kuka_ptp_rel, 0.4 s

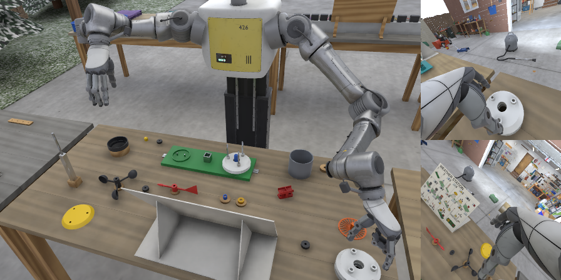R joints 53 82 -30 133 76 -78 49, 565 -300 414, 0 0 -100, 97 26 0, 104, tips 9 -10 133, 25 112 135, 6 113 135, -11 113 131. L joints 24 51 -26 85 23 -65 88, 705 524 88, 25 -20 -95, -57 -82 2, 61, tips 10 2 134, 16 -104 135, 7 -47 80, -11 -44 71. Torso joints 792. Base. Camera 1284 326 847, -75 -30 -59, -32 94 -7

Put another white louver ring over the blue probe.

L: PTP_REL {A1 -0.87, A2 -2.23, A3 -0.64, A4 -2.84, A5 -3.02, A6 2.73, A7 1.03}
L: GRIP(61.3)
